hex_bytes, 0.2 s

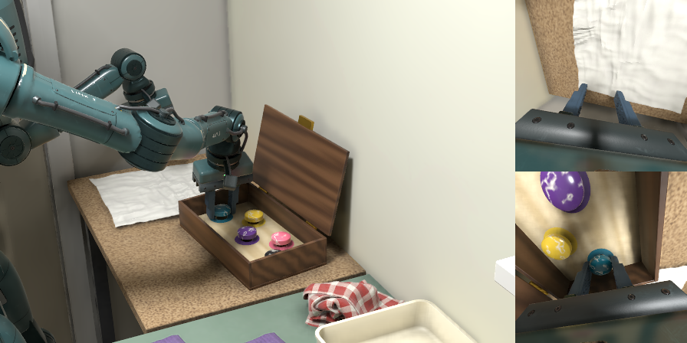R -100 810 1548, -9 98 20, -92 0 -40, 36. L -239 761 1775, 26 96 12, -94 28 -19, 50. Base. Camera 841, -1 43 91, 100 3 0

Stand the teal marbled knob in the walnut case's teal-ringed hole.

80C80283F800800800C8D8008008008008008008B5800800800
